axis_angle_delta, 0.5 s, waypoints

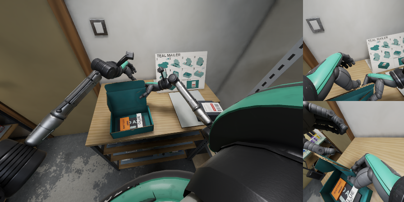R 512 -199 971, -15 86 -49, 98 5 -21, 3, tips 18 29 124, 21 47 124, 3 47 124, -11 44 120, -28 49 109. L 557 -198 1088, 4 -55 -83, -95 25 -21, 55, tips 15 -13 124, 21 -83 126, 4 -83 125, -13 -84 122, -28 -85 109. Base. Head -29 46. Camera 80 -38 1418, 59 -33 -73, -48 -88 1

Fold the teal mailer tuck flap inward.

right position: 0.1 0.1 -1.0; rotation: -0.42 0.90 -0.04 0.7; gripper: 0.0; thumb: 0.1 3.4 -1.5; index: -0.2 -1.4 -0.8; middle: 0.2 -0.7 -0.4; ring: 0.0 -0.2 -0.1; little: 0.0 0.0 0.0
left position: -3.1 0.8 -0.9; rotation: 0.25 0.97 -0.01 4.4; gripper: 6.0; thumb: 0.1 0.5 0.0; index: 0.0 0.0 0.0; middle: 0.0 0.0 0.0; ring: 0.0 0.0 0.0
base: 0.0 0.0 0.0
